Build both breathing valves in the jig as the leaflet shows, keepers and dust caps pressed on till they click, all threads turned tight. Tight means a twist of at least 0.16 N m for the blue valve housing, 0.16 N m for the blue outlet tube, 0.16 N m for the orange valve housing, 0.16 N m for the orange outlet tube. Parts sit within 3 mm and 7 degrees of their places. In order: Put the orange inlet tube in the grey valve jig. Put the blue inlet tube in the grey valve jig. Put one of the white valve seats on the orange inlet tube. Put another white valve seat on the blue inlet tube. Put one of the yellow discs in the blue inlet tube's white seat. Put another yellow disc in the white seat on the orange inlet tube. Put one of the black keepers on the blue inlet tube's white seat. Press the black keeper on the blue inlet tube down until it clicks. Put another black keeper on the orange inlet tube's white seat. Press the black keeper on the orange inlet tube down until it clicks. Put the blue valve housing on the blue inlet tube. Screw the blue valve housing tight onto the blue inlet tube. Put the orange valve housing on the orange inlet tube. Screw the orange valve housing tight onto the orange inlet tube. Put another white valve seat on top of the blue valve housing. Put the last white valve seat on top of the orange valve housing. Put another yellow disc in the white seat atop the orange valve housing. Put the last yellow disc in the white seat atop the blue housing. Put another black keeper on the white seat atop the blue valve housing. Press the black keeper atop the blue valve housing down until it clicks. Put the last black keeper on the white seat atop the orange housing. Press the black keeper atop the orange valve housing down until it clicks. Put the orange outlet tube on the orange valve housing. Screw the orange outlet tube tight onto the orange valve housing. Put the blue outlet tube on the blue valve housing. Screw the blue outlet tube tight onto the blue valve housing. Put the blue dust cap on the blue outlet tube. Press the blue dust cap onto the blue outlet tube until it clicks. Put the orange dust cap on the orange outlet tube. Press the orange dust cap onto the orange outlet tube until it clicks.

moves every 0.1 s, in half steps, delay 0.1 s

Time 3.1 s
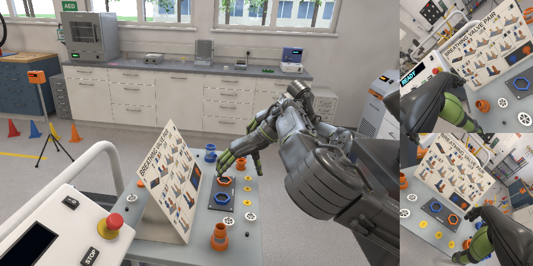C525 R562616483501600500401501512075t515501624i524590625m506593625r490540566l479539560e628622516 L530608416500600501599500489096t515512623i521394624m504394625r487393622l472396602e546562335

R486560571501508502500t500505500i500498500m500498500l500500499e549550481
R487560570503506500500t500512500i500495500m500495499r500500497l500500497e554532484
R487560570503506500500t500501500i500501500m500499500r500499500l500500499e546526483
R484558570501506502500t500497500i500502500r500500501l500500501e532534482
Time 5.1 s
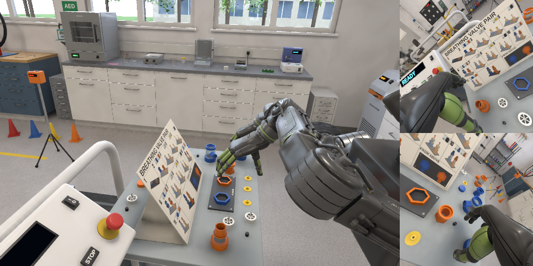C525 R553650523500600499403500524069t515505624i524589625m506589625r490540566l478539560e644635509 L530608416500600501599500489096t515512623i521394624m504394625r487393622l472396602e546562335

R486494489503508500500
R468490480503516500500
R452494470500522500500
R444500466500524500500
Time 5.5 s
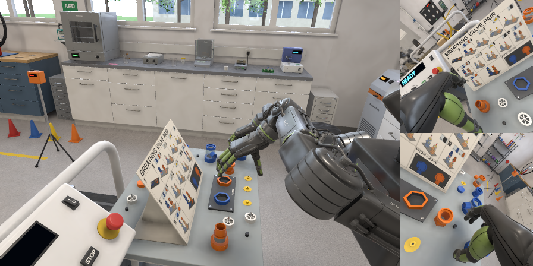C525 R548649520500600500405500531069t515504624i524589625m506589625r490540566l478539560e640629512 L531608416500600501599500489096t515512623i521394624m504394625r487393622l472396602e546562335

R453502471500520500500
R468500480501514502500
R486498489500508503500
hold
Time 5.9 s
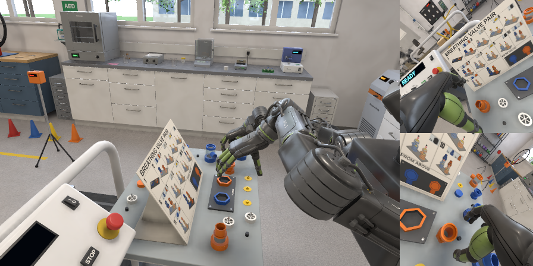C525 R539650515501600501410500544069t515504624i524589625m506589625r490540566l478539560e634619516 L530608416500600501599500489096t515512623i521394624m504394625r487393622l472396602e546562335

hold
hold
R496514488
R491528479t500505500i500494500m500495500
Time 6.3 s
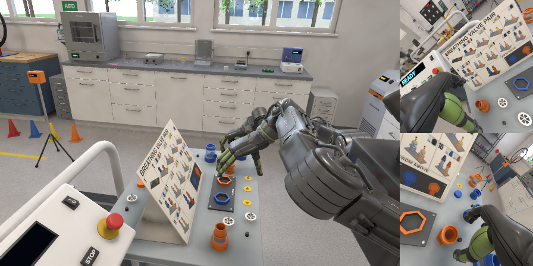C525 R539650514500600500410500544069t515504624i524589625m506589625r490540566l478539560e634619516 L530608416500600501599500489096t515512623i521394624m504394625r487393622l472396602e546562335

R491534479
R493534485m500495500
R495532491t500504500i500496500m500495500
R499528496t500501500i500499500m500499500
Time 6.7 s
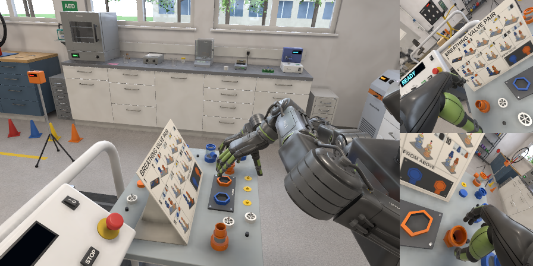C525 R537658511500600500410500544059t515509624i523583625m506584625r490540566l478539560e633619516 L530608416500600501599500489096t515512623i521394624m504394625r487393622l472396602e546562335

R500514497t500507500i500496500m500497500r500500498l500500499
Rt500502500i500499500r500500499
Rt500508499i500495500m500495499r500500498l501500498
Rt500502500i500498500m500498500r500500501l501500500
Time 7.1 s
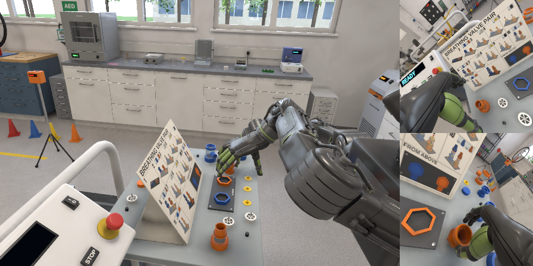C525 R537662511500600500410500544052t515514624i523580625m506581625r490540565l478539559e634620516 L530608416500600501599500489096t515512623i521394624m504394625r487393622l472396602e546562335

Rt500508499i500495499m500496499r500500499l500500499
Rt500504500i500495500m500496500r500500501l500500501
Rt500499500i500499500m500495500
Rt500503500i500499500m500499500
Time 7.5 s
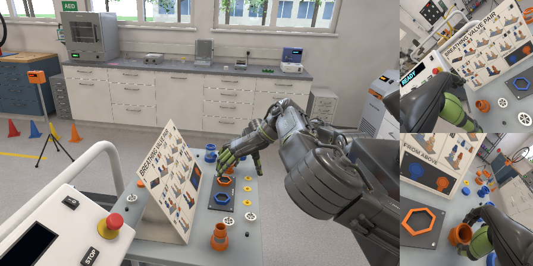C525 R537661511500600500410500544044t515517624i524577625m506577625r490540565l479539559e634620516 L530608416500600501599500489096t515512623i521394624m504394625r487393622l472396602e546562335

Rt501511498i500497499m500497499r500500498l500500498
Rt501519497i499493499m500495498r500500497
Rm500493498l501500497
Ri499491499m500491498r500500497l501501497
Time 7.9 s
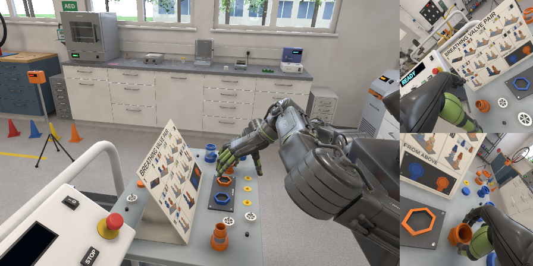C525 R537661511500600500410500544042t515519624i524577625m506577625r490540563l478539557e634620516 L530608416500600501599500489096t515512623i521394624m504394625r487393622l472396602e546562335

Ri499490499r500500497
Rl500501498
Rt501516497i499491499r500500497l500500498
hold
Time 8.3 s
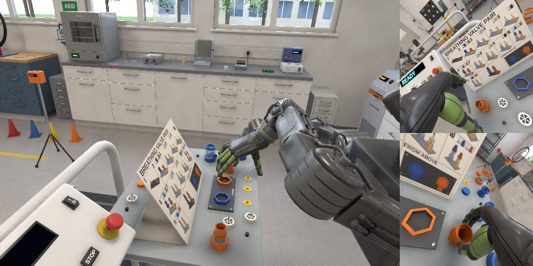C525 R537661511500600500410500544042t515519624i524576625m506577625r490540560l479540554e634620516 L530608416500600501599500489096t515512623i521394624m504394625r487393622l472396602e546562335

R502494499r500501497l500501498
R503474497
R501452494500498500500
R493442472500494500500r500501499l500501499e484464508
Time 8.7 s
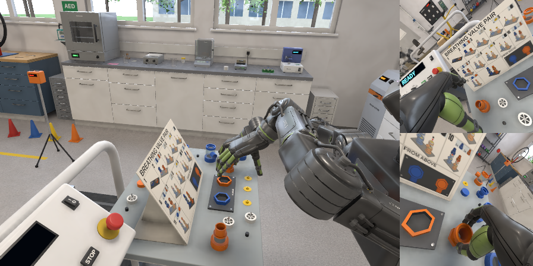C525 R536655510500600500410500543042t515519624i524576625m506577625r490541557l478541552e633617517 L530608416500600501599500489096t515512623i521394624m504394625r487393622l472396602e546562335

R485442450500490500500e471480506
R478460432502486499500e456522497
R473480419500482500500r499501499e443554487
R473498426500484500500e449552485
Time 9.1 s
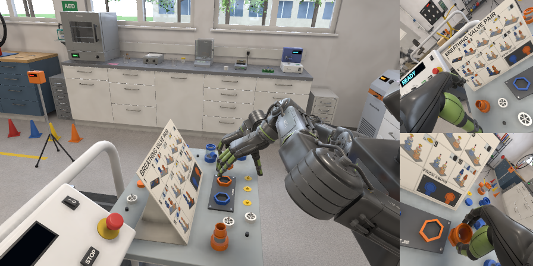C525 R532649497500600500406500535042t515519624i524576625m506577625r490542557l478542551e624620516 L530608416500600501599500489096t515512623i521394624m504394625r487393622l472396602e546562335

R481514446500488500500e466538487
R493514469e485522491
R500504487500498503500
hold
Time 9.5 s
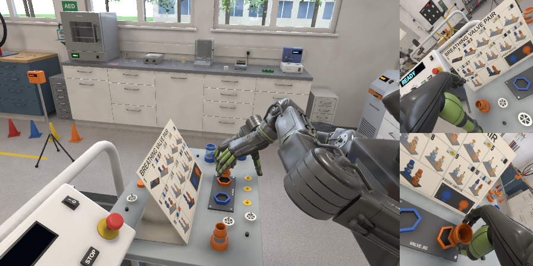C525 R530651490500600500404500529042t515519624i524576625m506577625r490542556l478542551e619626514 L530608416500600501599500489096t515512623i521394624m504394625r487393622l472396602e546562335

hold
R500502490497498500500
R500506482497496500500
R502508480498494501500
